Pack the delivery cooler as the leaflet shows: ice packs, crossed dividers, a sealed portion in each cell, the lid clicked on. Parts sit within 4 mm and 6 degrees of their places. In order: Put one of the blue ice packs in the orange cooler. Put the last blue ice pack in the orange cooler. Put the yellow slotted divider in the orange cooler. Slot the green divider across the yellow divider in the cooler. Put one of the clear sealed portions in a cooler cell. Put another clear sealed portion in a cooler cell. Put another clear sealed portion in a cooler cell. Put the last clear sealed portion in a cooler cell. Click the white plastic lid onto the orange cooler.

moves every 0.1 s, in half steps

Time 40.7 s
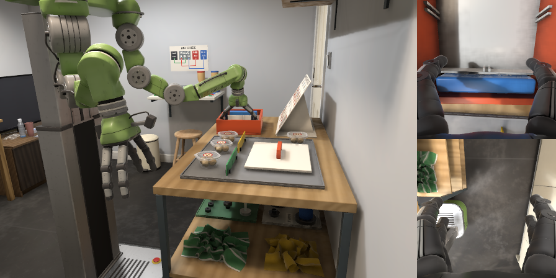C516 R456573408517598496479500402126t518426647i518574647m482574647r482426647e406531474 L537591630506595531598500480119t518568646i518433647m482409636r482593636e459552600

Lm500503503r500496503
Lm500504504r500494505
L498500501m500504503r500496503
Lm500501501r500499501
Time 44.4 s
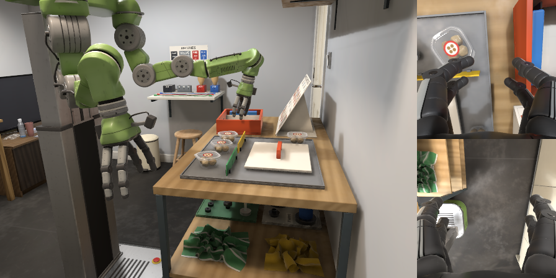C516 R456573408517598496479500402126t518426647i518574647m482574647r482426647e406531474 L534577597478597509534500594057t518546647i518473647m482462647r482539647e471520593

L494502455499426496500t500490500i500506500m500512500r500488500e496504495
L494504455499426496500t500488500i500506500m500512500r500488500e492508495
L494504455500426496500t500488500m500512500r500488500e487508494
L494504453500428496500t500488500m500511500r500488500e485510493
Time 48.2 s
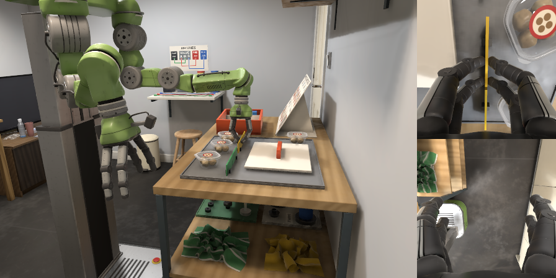C516 R456573408517598496479500402126t518426647i518574647m482574647r482426647e406530474 L532597560497599486403500525001t518508647i518491648m482491648r482509647e459532585

Lt500478487i500532480m500532479r500469480
Lt500471481i500539471m500539470r500461471
L499494503t500472482i500538472m500538471
L499474503m500538472
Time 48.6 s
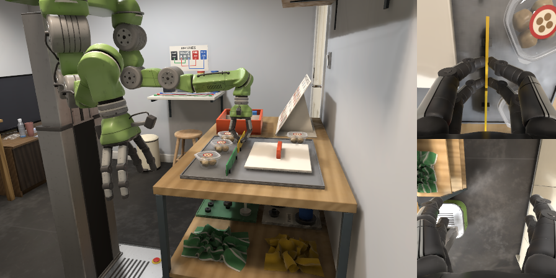C516 R456573408517598496479500402126t518426647i518574647m482574647r482426647e406530474 L532597560497599486403500525000t518506646i518493646m482494646r482507646e459532585

L499446503t500474483r500463473
L500416511
L499400526500498500500e505464507
L503412561e507476519
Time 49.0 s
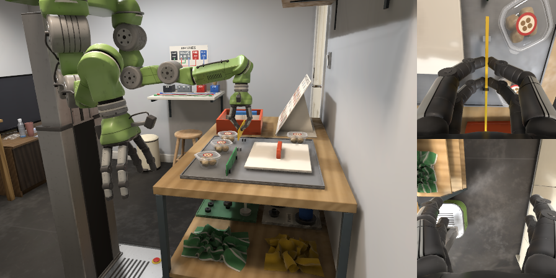C516 R456573408517598496479500402126t518426647i518574647m482574647r482426647e406530474 L532581562497599486403501525000t518506645i518493646m482494646r482507646e458526586

L507440593e510484533
L511466617501498502500
L512480626500498500500
L510488626500498500500
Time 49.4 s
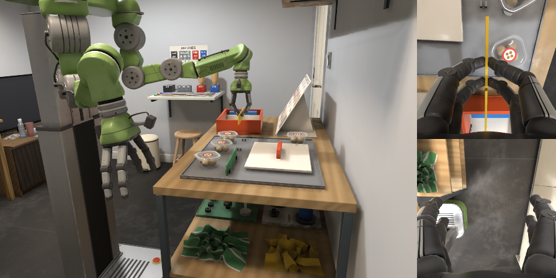C516 R456573408517598496479500402126t518426647i518574647m482574647r482426647e406530474 L534572584498599486403501523000t518506645i518493646m482494646r482507646e460523594

L510490626
L510492626502498499500
L509496624
L509500624501498497500
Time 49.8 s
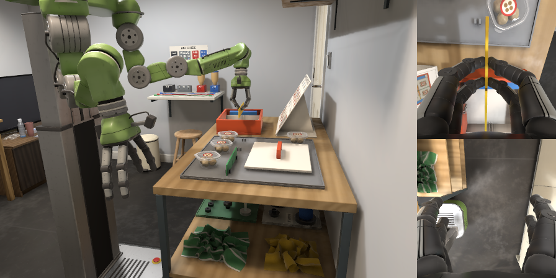C516 R456573408517598496479500402126t518426647i518574647m482574647r482426647e406530474 L537571610498599486403501522000t518506645i518493646m482494646r482507646e463521604

Re502498499 L510502626e527504556
L509506624501498497500
L511512622
L508530610502498499500
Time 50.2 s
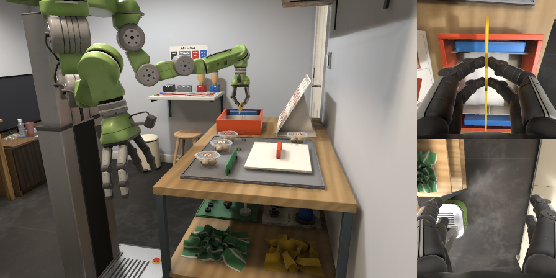C516 R456573408517598496479500402126t518426647i518574647m482574647r482426647e406530474 L540573636499599485402502521000t518506645i518493646m482494646r482507646e469520616

L507550589
L502560552503498497500
L501554521
L499534503
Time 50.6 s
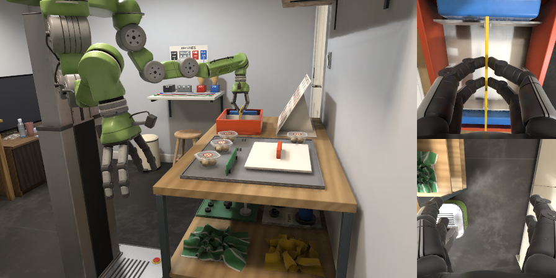C516 R456573408517598496479500402126t518426647i518574647m482574647r482426647e406530474 L541584649499599485402502520000t518506645i518493646m482494646r482507646e472524623

hold
hold
hold
hold
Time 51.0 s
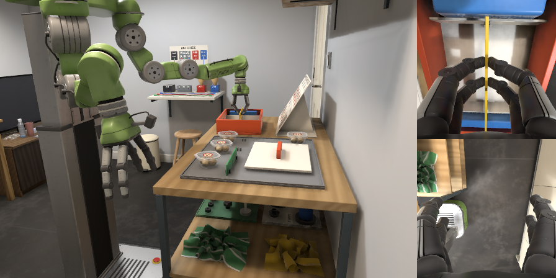C516 R456573408517598496479500402126t518426647i518574647m482574647r482426647e406530475 L541586649500599486402502520000t518506645i518493646m482494646r482507646e472525623

hold
L497500499
L497502497500502500500
L499504496
L499506496
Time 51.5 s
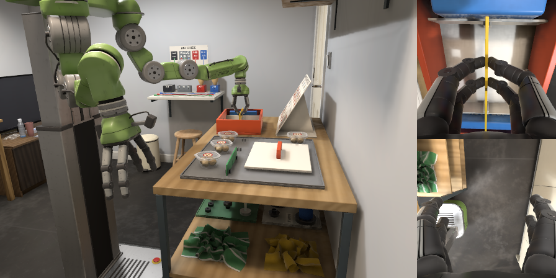C516 R456573408517598496479500402126t518426647i518574647m482574647r482426647e406530474 L541586649499599486402502521000t518506645i518493646m482494646r482507646e472526623

L497508499
L497510499
L498510501
L497508499
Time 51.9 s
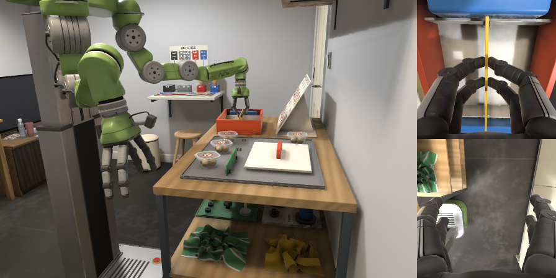C516 R456573408517598496479500402126t518426647i518574647m482574647r482426647e406530474 L541588648499599486402502521000t518506645i518493646m482494646r482507646e472527623

L497508499
L497510499
L498510501
L498508501
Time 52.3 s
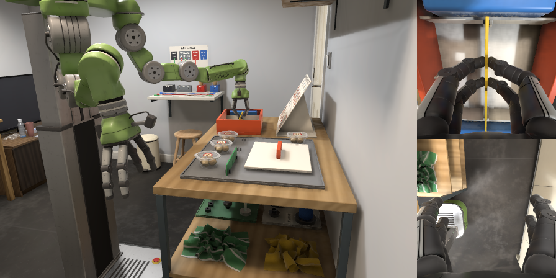C516 R456573408517598496479500402126t518426647i518574647m482574647r482426647e406530474 L541591648499599486402502521000t518506645i518493646m482494646r482507646e472528623

L497508499
L497510499
L497510499
L498508501
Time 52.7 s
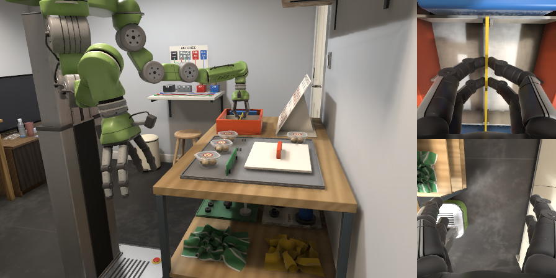C516 R456573408517598496479500402126t518426647i518574647m482574647r482426647e406530474 L541593648499599486402502521000t518506645i518493646m482494646r482507646e472529623

L498508501
L497510499
L497510499
L497510499
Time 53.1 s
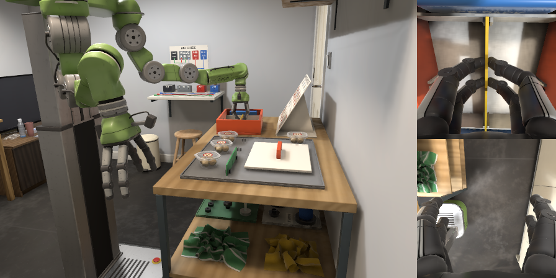C516 R456573408517598496479500402126t518426647i518574647m482574647r482426647e406530474 L541596648499599486402502521000t518506645i518493646m482494646r482507646e472530623

L497506499
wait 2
Lt500486493i500521488m500521488r500479489
Lt500501500i500501500m500501500r500499500
Li500499500m500499500r500501500
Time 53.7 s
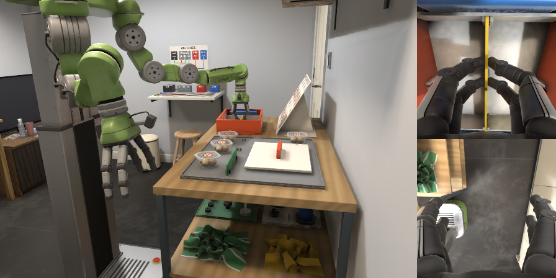C516 R456573408517598496479500402126t518426647i518574647m482574647r482426647e406530474 L541596648500599486402502521000t518508646i518492646m482492646r482508646e472530623

Lt500501500i500499500m500499500r500501500
Lt500501499i500499499m500499499r500501499
Lt500502500i500498500m500498500r500502500
Lt500506500i500495500m500494500r500505500
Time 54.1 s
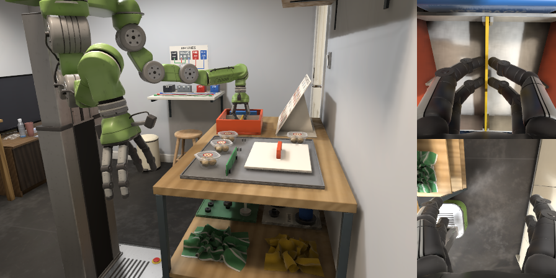C516 R456573408517598496479500402126t518426647i518574647m482574647r482426647e406530474 L541597648499599486402502521003t518509645i518490646m482491646r482510646e472530623

Lt500506501i500494500m500493500r500506500
L498498501i500496500m500495500r500504500
Lm500498500
L497486499498502501500
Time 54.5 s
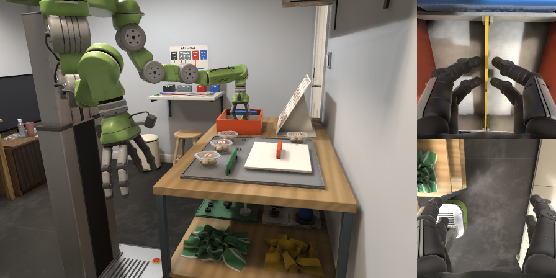C516 R456573408517598496479500402126t518426647i518574647m482574647r482426647e406530474 L541597648499599486402502521014t518515646i518485646m482485646r482515646e472530623

L497464497498506501500
L495440481500518500500
L491428452500536500500
L488436421498554501500e496488459
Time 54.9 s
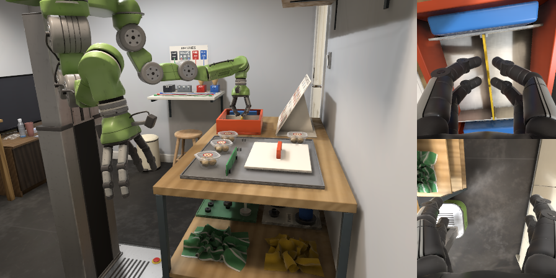C516 R456573408517598496479500402126t518426647i518574647m482574647r482426647e406530474 L540585642497599486408503539014t518515646i518485646m482485646r482515646e471527620

L483458395499566503500e494504449
L481480385499572503500e492510443
L481490385500574504500
L483494391500576504500
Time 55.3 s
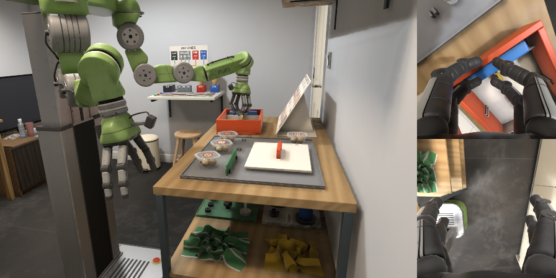C516 R456573408517598496479500402126t518426647i518574647m482574647r482426647e406530475 L536580619489599490438501579014t518515646i518485646m482485646r482515646e469528609

L485494397497574503500
L484494399497574503500
L483496402499574503500
L484496404499574503500
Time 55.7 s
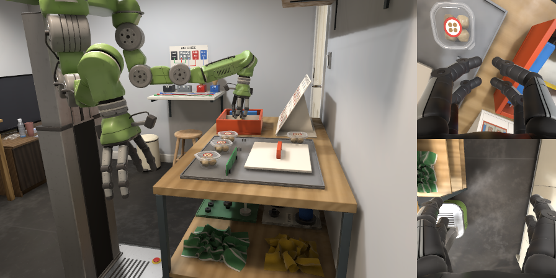C516 R456573408517598496479500402126t518426647i518574647m482574647r482426647e406530475 L533580598484599497488501599014t518515646i518485646m482485646r482515646e467529598

L484496406499574503500
L485498407501572502500
L485500407501572502500
L484500410501572502500
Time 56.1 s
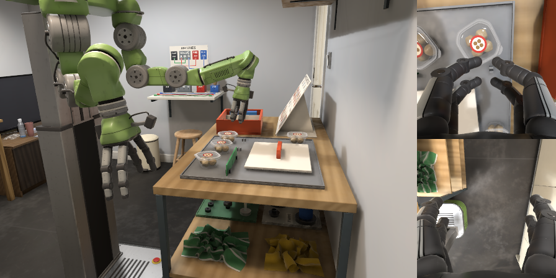C516 R456573408517598496479500402126t518426647i518574647m482574647r482426647e406530475 L531579581483598505533500594014t518515646i518485646m482485646r482515646e465531588

L483500408501572502500
L483502406501572502500
L484502406501572502500
L484502404501572502500
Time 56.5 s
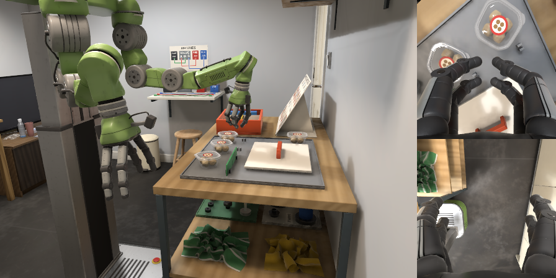C516 R456573408517598496479500402126t518426647i518574647m482574647r482426647e406530475 L527580559488598516581500559014t518515646i518485646m482485646r482515646e464533578

L482504400500572500500
L481506396500572500500
L479508391500572500500
L478508389500568500500
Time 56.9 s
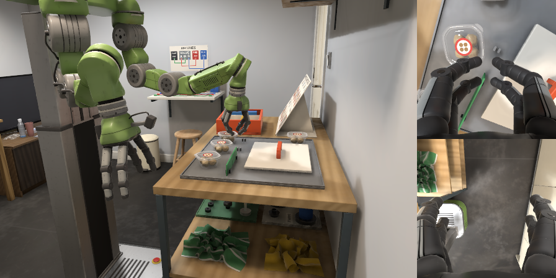C516 R456573408517598496479500402126t518426647i518574647m482574647r482426647e406530475 L525581540496598520599501517014t518515646i518485646m482485646r482515646e462537566

L479508391499562498500
L482508404499550498500
L486506428499536498500
L491504459497522499500
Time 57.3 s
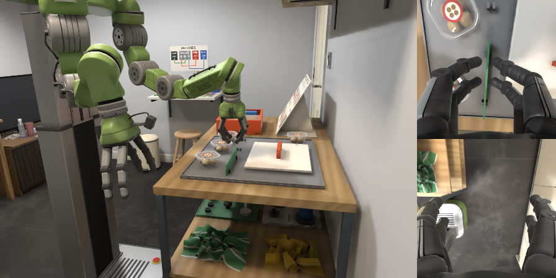C516 R456573408517598496479500402126t518426647i518574647m482574647r482426647e406530475 L521583518504598521597501477014t518515646i518485646m482485646r482515646e461539555

L496500484
hold
hold
hold
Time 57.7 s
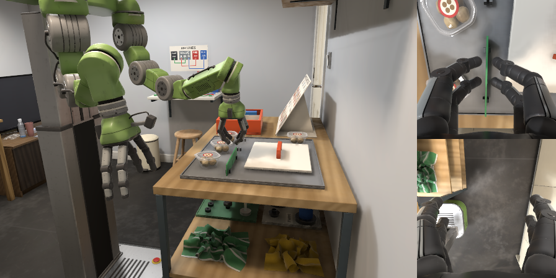C516 R456573408517598496479500402126t518426647i518574647m482574647r482426647e406530475 L521583517505598520597500475014t518515646i518485646m482485646r482515646e461539554

hold
hold
hold
hold
L500514504
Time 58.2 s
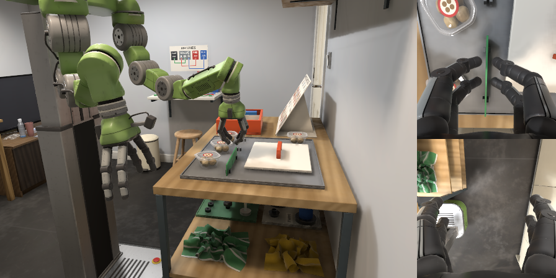C516 R456573408517598496479500402126t518426647i518574647m482574647r482426647e406530475 L521583517505598520597500475014t518515646i518485646m482485646r482515646e461539554

L500530504
L500546504
L499552503
L497548503
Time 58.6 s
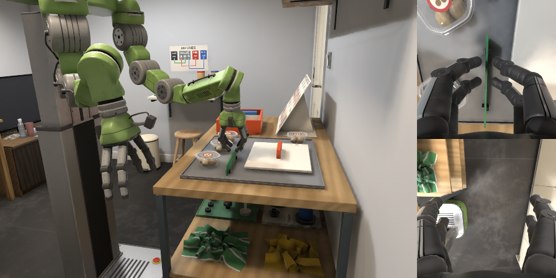C516 R456573408517598496479500402126t518426647i518574647m482574647r482426647e406530475 L521591517505598520597500476014t518515646i518485646m482485646r482515646e461543555

L499534503
L499518503
hold
hold
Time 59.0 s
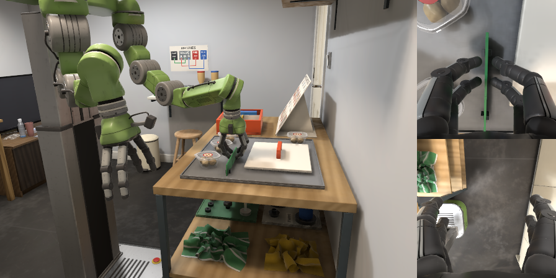C516 R456573408517598496479500402126t518426647i518574647m482574647r482426647e406530475 L521597517505598520597500476014t518515646i518485646m482485646r482515646e460544555

hold
Lt500498500i500501500m500502500r500499500
Lt500496500i500504500m500504500r500497500
Lt500496500
Lt500496500m500504500r500497500
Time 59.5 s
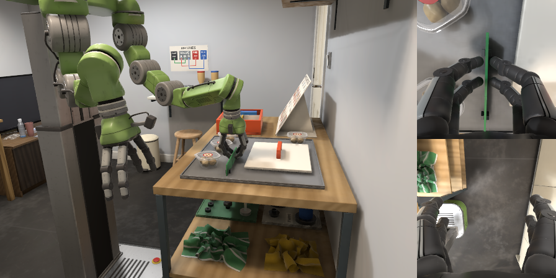C516 R456573408517598496479500402126t518426647i518574647m482574647r482426647e406530475 L521597517505598520597500476007t518512646i518488646m482488646r482512646e460545555

Lt500496500i500504500m500504500r500496500
Lt500496500m500504500
Lt500496500i500504500m500504500r500496500
Lt500501500i500501500m500505500r500496500
Lt500501500i500499500m500499500
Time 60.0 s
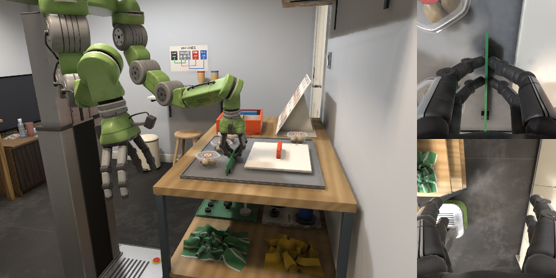C516 R456573408517598496479500402126t518426647i518574647m482574647r482426647e406530475 L521597517505598520597500475002t518508647i518491647m482491647r482509646e460545555

Lt500493497i500509496m500509496r500493497
Lt500481491i500524487m500524486r500477487
Lt500473483i500537475m500537474r500465475
L497494503t500472482i500538473m500539472r500463473
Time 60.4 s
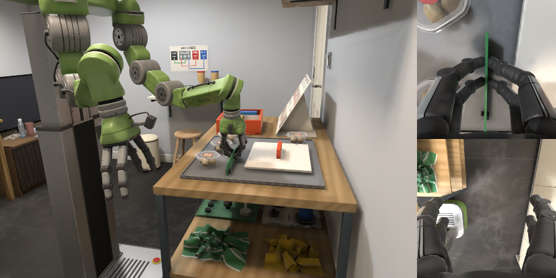C516 R456573408517598496479500402126t518426647i518574647m482574647r482426647e406530475 L521597517505598520597500475000t518506646i518492646m482493646r482507645e460545555

L498474505500498500500
L499450513500494500500
L502434540500486500500
L504430569500478500500
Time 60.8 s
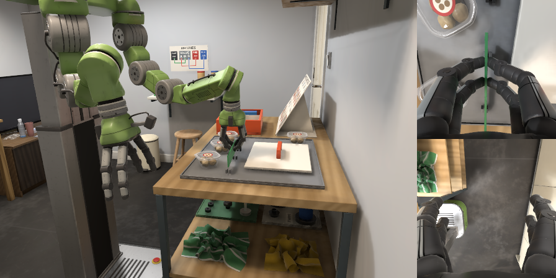C516 R456573408517598496479500402126t518426647i518574647m482574647r482426647e406530475 L521591519505598520598500478000t518506646i518493645m482493646r482506645e460542557

L508446597501470502500
L509468616501466502500
L508482625501464502500
L508484625501462502500
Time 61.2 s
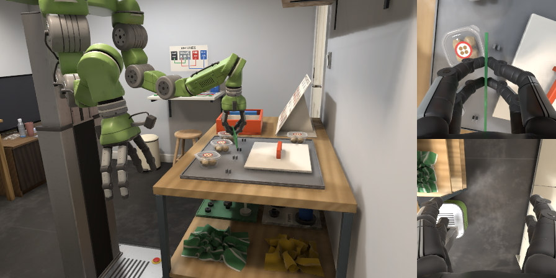C516 R456573408517598496479500402126t518426647i518574647m482574647r482426647e406530475 L523581542500598520600500503000t518506645i518493645m482493646r482506645e459540568

L509484624503458503500
L509484622501456504500
L507486623501456502500
L508488625501454502500
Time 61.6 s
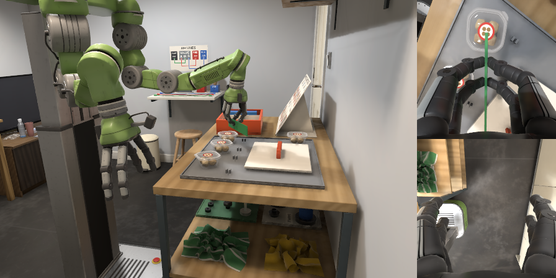C516 R456573408517598496479500402126t518426647i518574647m482574647r482426647e406530475 L525577567493598518594501533000t518506645i518493645m482493646r482506645e459535580

L508490627503454501500
L509490624503454501500
L508492625500454500500
L509492622500454500500
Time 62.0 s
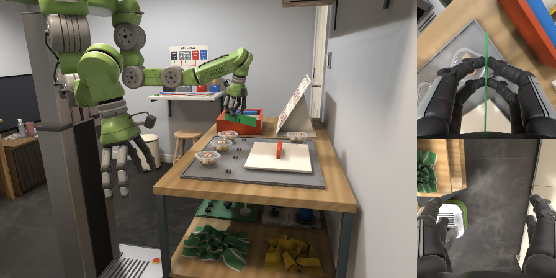C516 R456573408517598496479500402126t518426647i518574647m482574647r482426647e406530475 L527576593486598515578502562000t518506645i518493645m482493646r482506645e461531590

L507494623500456500500
L507494623502456499500i500538472r500465475
L507496623502458499500
L509496624500460500500
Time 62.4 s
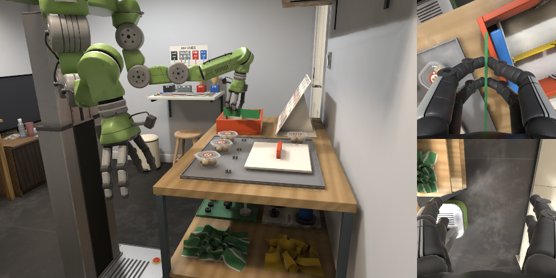C516 R456573408517598496479500402126t518426647i518574647m482574647r482426647e406530475 L529575619482598509555502584000t518506645i518493645m482493646r482506645e465528602

L509498622500462500500
L509500622502464499500
L507502617502468499500
L506504609502472499500
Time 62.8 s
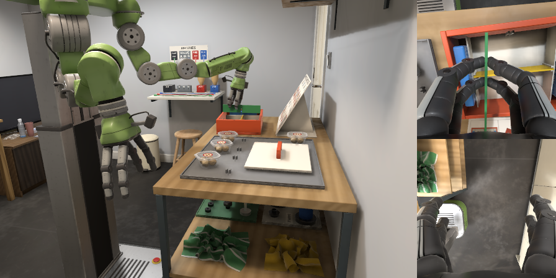C516 R456573408517598496479500402126t518426647i518574647m482574647r482426647e406530475 L531575644479598504531503595000t518506645i518493645m482493646r482506645e472524615

L503512584501480497500
L502520557501488497500
L501516525501494497500
L500504504
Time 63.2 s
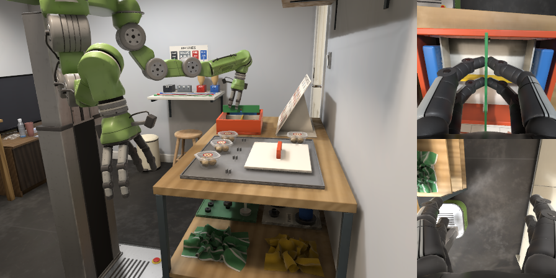C516 R456573408517598496479500402126t518426647i518574647m482574647r482426647e406530475 L532579657478598501520504598000t518506645i518493645m482493646r482506645e476523623

hold
hold
L497498499502500499500
hold
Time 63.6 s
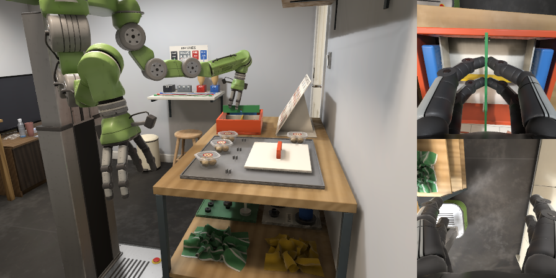C516 R456573408517598496479500402126t518426647i518574647m482574647r482426647e406530475 L532579657479598502520503598000t518506645i518493645m482493646r482506645e475524623

L499500498502502499500
L500502496502504499500
L498504494
L499506496501502502500
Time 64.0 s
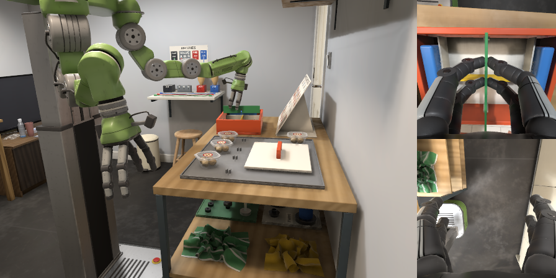C516 R456573408517598496479500402126t518426647i518574647m482574647r482426647e406530475 L532579657479598503521502598000t518506645i518493645m482493646r482506645e475525622

L497508499
L498510501
L498510501
L498510501
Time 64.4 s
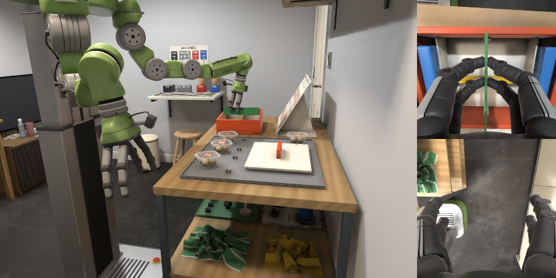C516 R456573408517598496479500402126t518426647i518574647m482574647r482426647e406530475 L532582657478598503522502598000t518506645i518493645m482493646r482506645e476526622

L497510499
L497508499
L497508499
L497510499
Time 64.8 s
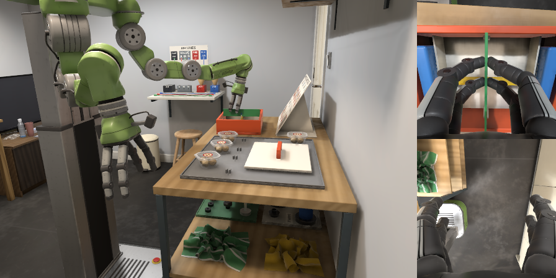C516 R456573408517598496479500402126t518426647i518574647m482574647r482426647e406530475 L532584657478598503522502598000t518506645i518493645m482493646r482506645e476527622

L497510499
L497510499
L497508499m500537473r500465476
L497508499
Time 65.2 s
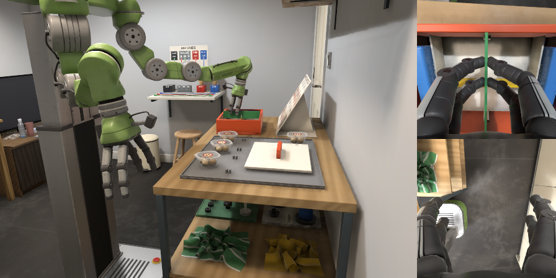C516 R456573408517598496479500402126t518426647i518574647m482574647r482426647e406530475 L532587656478598503522502598000t518506645i518493645m482493646r482506645e476528622

L498508501
L498510501
L497510499
L497510499
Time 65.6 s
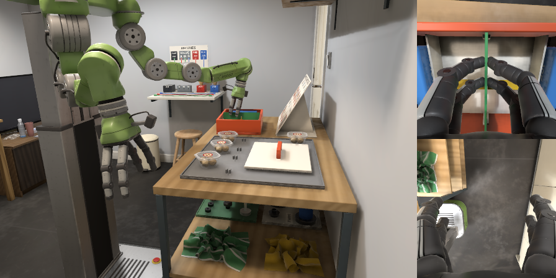C516 R456573408517598496479500402126t518426647i518574647m482574647r482426647e406530475 L532589657478598503522502598000t518506645i518493645m482493645r482506645e476529622

L497510499
L497508499
L497508499
L497510499
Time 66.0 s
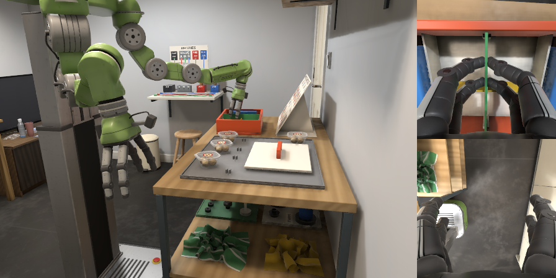C516 R456573408517598496479500402126t518426647i518574647m482574647r482426647e406530475 L532591656478598503522502598000t518506645i518493645m482493645r482506645e476530622

L498510501
L498510501
L498508501t500473482i500539471m500537474r500466477
L497508499
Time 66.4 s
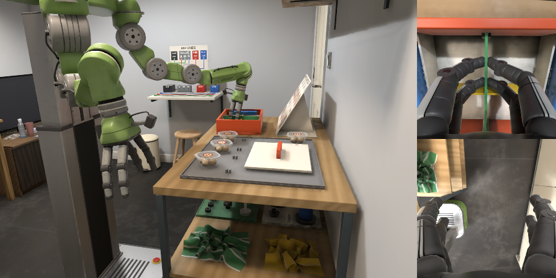C516 R456573408517598496479500402126t518426647i518574647m482574647r482426647e406530475 L532594657478598503522502598000t518506645i518493645m482493646r482506645e476531622

L497508499
L497510499
L497508499
L497508499
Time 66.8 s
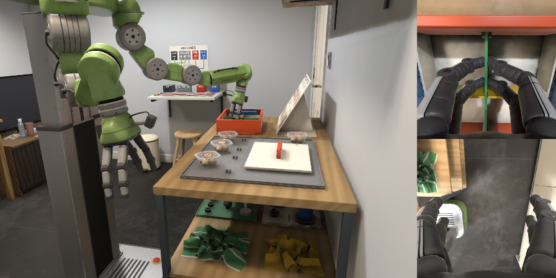C516 R456573408517598496479500402126t518426647i518574647m482574647r482426647e406530475 L532596656478598503522502598000t519506645i518493645m482493646r482506645e476532622

L497506499
hold
hold
L498502501t500486492i500522488m500521489r500481490
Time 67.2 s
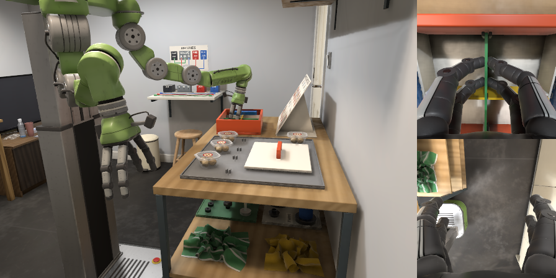C516 R456573408517598496479500402126t518426647i518574647m482574647r482426647e406530475 L532597656479598503522502598000t519506645i518493645m482493646r482507645e476532622

Lt500501500i500501500m500501500r500499500
Li500499500m500499500r500501500
Lt500501500i500498500m500499500r500501500
Lt500501500i500498500m500499500r500501500
